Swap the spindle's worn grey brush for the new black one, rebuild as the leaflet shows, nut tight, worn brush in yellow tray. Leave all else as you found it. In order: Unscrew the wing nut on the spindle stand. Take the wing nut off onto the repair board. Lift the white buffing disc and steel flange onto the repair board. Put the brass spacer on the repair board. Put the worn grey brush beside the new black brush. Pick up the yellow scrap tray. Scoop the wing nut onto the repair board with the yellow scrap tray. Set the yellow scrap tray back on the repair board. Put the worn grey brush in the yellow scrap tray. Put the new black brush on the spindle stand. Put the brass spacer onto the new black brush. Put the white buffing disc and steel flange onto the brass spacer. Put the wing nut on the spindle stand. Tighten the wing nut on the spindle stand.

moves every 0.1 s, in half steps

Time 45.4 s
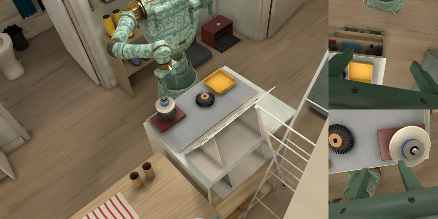C550 R465758496508599490424500435064e403719539 L514736599500600501586500551110e575677638

R457506484476500477500
R453514483474500477500
R456514481474500477500
R462514482474500477500
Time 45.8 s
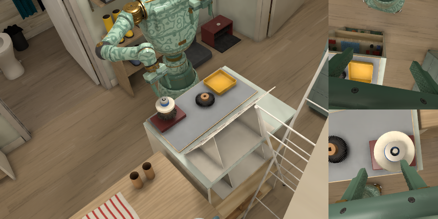C550 R456761492524593472424500435064e385725545 L514736599500600501586500551110e575677638

R470512481476500477500
R487514472482500484500
R506516464491500491500
R520516464
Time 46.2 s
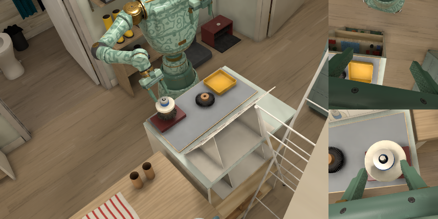C550 R454765486533587462424500435064e378729549 L514736599500600501586500551110e575677638

R523512468498500500500
R514506483
hold
R500498502500500500500
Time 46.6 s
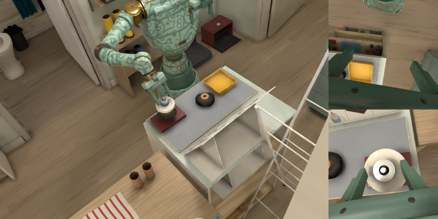C550 R457766483533586462424500435064e382730547 L514736599500600501586500551110e575677638

hold
R500502500
R500512498
R500524498
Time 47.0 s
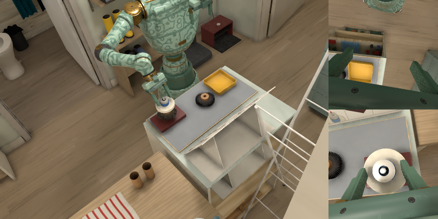C550 R457768482533587462424500435064e382730547 L514736599500600501586500551110e575677638

R500518498
R500506500
hold
R500498502500500500468
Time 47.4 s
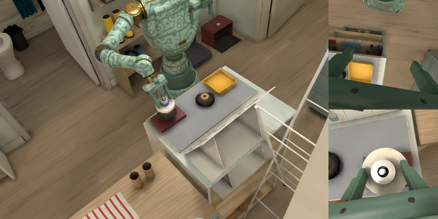C550 R457770482533587462424500435064e382731547 L514736599500600501586500551110e575677638

hold
hold
hold
R500496500
R500482500
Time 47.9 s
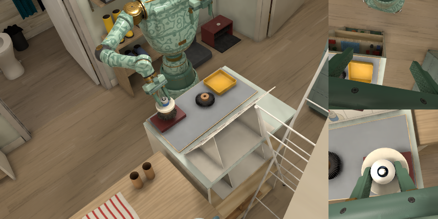C550 R457770482533587462424500435043e382731547 L514736599500600501586500551110e575677638

R500462502
R500438504
R500422502
R500414502
